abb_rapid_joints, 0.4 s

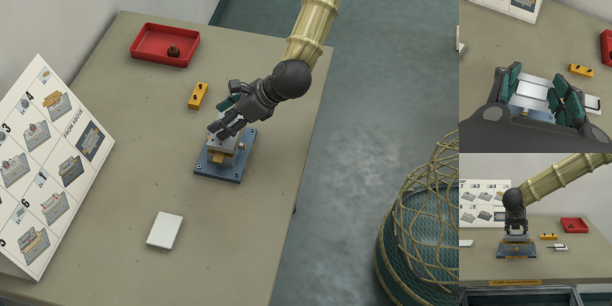R joints 131 3 47 93 88 60 106, 864 73 118, 63 -23 -75, -35 -94 -1, 62. Torso joints 504. Camera 931 1039 1132, -6 -65 -76, -100 8 0
MoveAbsJ [130.6,3.2,46.8,93.0,88.0,60.0,106.0], vmax, fine, tool0;
g_MoveTo 61.5;
Set_torso [504.2];

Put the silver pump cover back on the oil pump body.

MoveAbsJ [130.1,3.0,46.4,93.3,87.3,59.6,106.9], vmax, fine, tool0;
g_MoveTo 51.7;
